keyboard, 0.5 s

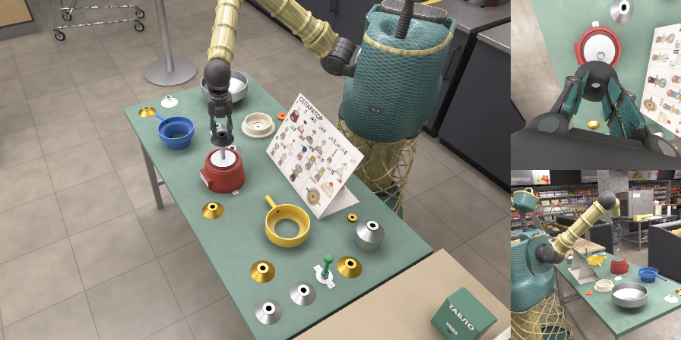R -115 903 1090, 0 100 -2, 99 0 10, 35. Base. Camera 1192, 0 71 70, 100 0 0

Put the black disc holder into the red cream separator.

> a6 f6 w41 x8
